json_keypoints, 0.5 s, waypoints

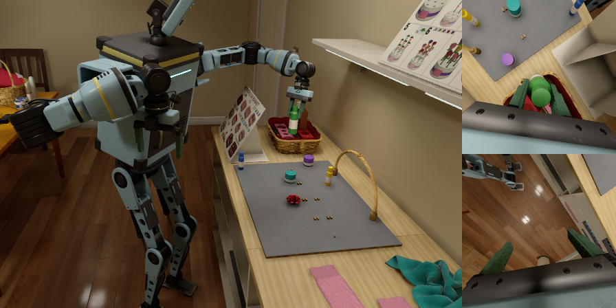R 297 -364 1140, 0 0 -100, 99 17 0, 110. L 467 429 1036, -6 -25 -97, -98 21 1, 39. Base. Camera 866 -1081 1576, -39 81 -44, 90 44 3
{"right": {"points": [297.1, -364.3, 1259.9, 233.1, -374.9, 1139.9, 361.3, -353.3, 1140.0]}, "left": {"points": [473.7, 458.8, 1152.0, 437.5, 434.8, 1036.3, 495.5, 422.3, 1035.9]}, "base": [0.0, 0.0, 0.000]}

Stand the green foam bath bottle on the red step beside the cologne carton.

{"right": {"points": [297.2, -364.2, 1260.0, 233.2, -374.8, 1140.0, 361.4, -353.2, 1140.1]}, "left": {"points": [480.6, 551.7, 1144.8, 467.9, 511.5, 1029.0, 518.8, 534.7, 1028.9]}, "base": [0.1, -0.1, 0.000]}
